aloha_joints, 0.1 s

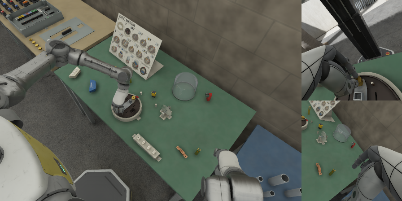R joints 33 105 -41 126 94 -37 7, 523 -440 313, 0 0 -100, 87 50 0, 54, tips 11 2 134, 16 99 135, 7 47 80, -11 43 71. L joints 65 44 -80 92 117 -80 -103, 507 145 74, -6 -2 -100, 91 42 -6, 0, tips 17 -41 132, 25 -59 135, 6 -55 134, -11 -54 131. Torso joints 869. Base. Camera 229 -372 1044, 39 36 -84, 68 -73 1
[1.128, 0.763, -1.391, 1.609, 2.038, -1.393, -1.792, 0.00, 0.017, -0.041, 0.132, 0.025, -0.059, 0.135, 0.006, -0.055, 0.134, -0.011, -0.054, 0.131, 0.572, 1.839, -0.717, 2.197, 1.635, -0.650, 0.125, 0.52, 0.011, 0.002, 0.134, 0.016, 0.099, 0.135, 0.007, 0.047, 0.080, -0.011, 0.043, 0.071, 0.869, 0.000, 0.000, 0.000]

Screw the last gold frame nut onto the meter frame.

[1.115, 0.754, -1.397, 1.594, 2.023, -1.386, -1.812, 0.00, 0.019, -0.062, 0.123, 0.022, -0.046, 0.129, 0.006, -0.052, 0.131, -0.011, -0.057, 0.132, 0.576, 1.832, -0.715, 2.192, 1.635, -0.661, 0.125, 0.53, 0.011, 0.002, 0.134, 0.016, 0.099, 0.135, 0.007, 0.047, 0.080, -0.011, 0.043, 0.070, 0.868, 0.000, 0.000, 0.000]
